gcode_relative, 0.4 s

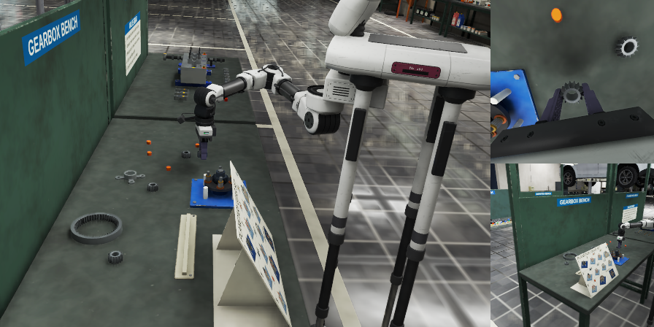R 661 66 64, 0 0 -100, 49 -87 0, 37. Base. Camera 88 1651 786, 23 -89 -41, -96 -28 7

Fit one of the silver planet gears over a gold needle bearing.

G91 G1 X-33.1 Y69.8 Z45.8 A0.2 B0.2 C1.7 S30.9
